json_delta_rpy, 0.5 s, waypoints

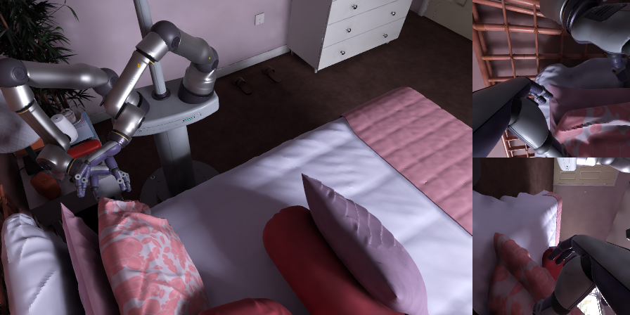R 444 -292 220, 80 22 -56, -24 97 5, 84, tips 17 1 137, 27 101 138, 6 103 138, -17 104 134. L 527 -303 372, 80 -15 -57, 6 98 -17, 106, tips 17 11 136, 28 -113 138, 5 -114 138, -17 -114 134. Camera 1262 -139 1264, -60 24 -77, 37 93 -1

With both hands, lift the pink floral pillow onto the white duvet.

{"right": {"position": {"x": 31.0, "y": 12.7, "z": -25.0}, "grip": 0.40, "thumb": {"thumb_x": 0.1, "thumb_y": 22.3, "thumb_z": 0.0}, "index": {"index_x": -1.2, "index_y": -18.0, "index_z": 0.1}, "middle": {"middle_x": 0.0, "middle_y": -24.2, "middle_z": 0.1}, "ring": {"ring_x": 2.0, "ring_y": -23.4, "ring_z": 0.1}}, "left": {"position": {"x": 26.4, "y": 4.5, "z": -44.9}, "grip": 0.60, "thumb": {"thumb_x": 0.1, "thumb_y": -23.2, "thumb_z": 1.0}, "index": {"index_x": -2.2, "index_y": 23.6, "index_z": 0.4}, "middle": {"middle_x": 0.0, "middle_y": 24.1, "middle_z": 0.1}, "ring": {"ring_x": 2.1, "ring_y": 24.0, "ring_z": 0.0}}}
